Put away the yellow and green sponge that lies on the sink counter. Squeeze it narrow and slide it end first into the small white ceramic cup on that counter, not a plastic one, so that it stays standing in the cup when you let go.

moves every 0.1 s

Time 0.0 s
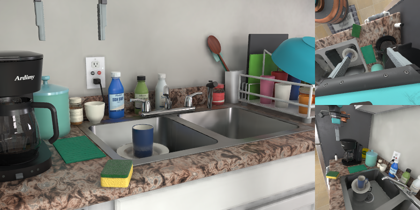C513 R458508422500600500409500459110

R502499499
R505503500499501500500
R510509501498502500500
R518519503495504499500
R527530505492506499500
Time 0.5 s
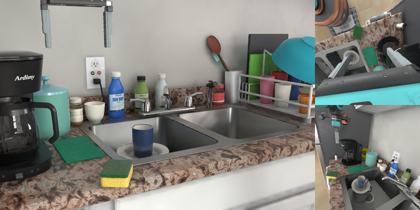C513 R462513422501600496408499462110

R532539506489509498500
R533543506487510498500
R531544505486511498500
R529546505486511497471
R525546504486511497500
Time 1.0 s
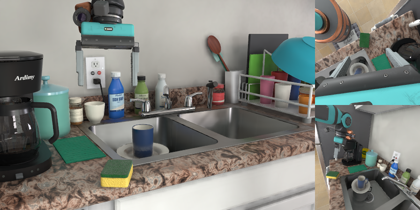C513 R476534425502597474402496479093

R521545503485512497500
R517543503485512498500
R512542503485512497500
R507539502485511497500
R503537501486511497500
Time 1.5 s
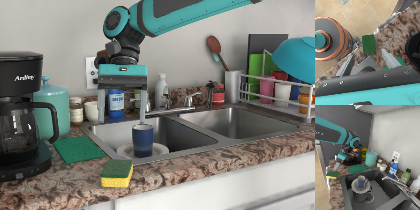C513 R482555427499587451400498498081

R500530500489509498500
R499521500492507499500
R499511500
R500504500498502500500
hold
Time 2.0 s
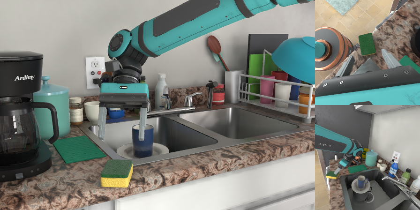C513 R481563427496582443400500507081

hold
hold
hold
R502498499
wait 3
R501506496
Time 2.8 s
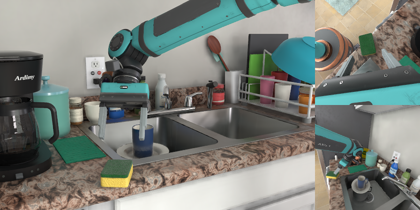C513 R481563427496582443400500507081

R501515492
R500525488
R500529487
R500528488
R500522490
